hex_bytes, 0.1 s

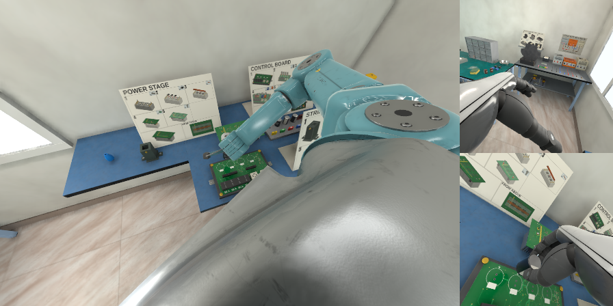R -14 551 375, -3 100 2, -5 -2 100, 22, tips 15 28 125, 21 66 126, 4 63 125. L -478 263 0, -60 64 47, 62 0 79, 96, tips 15 12 123, 21 -106 124, 4 -106 125. Base. Head -44 56. Camera 1448, 0 83 56, 100 0 0

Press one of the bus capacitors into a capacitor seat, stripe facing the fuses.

8647B988D7FF7FB7CFEE2800800800800800800800800800800800800800800800000800800800800800800800800800800800800800800
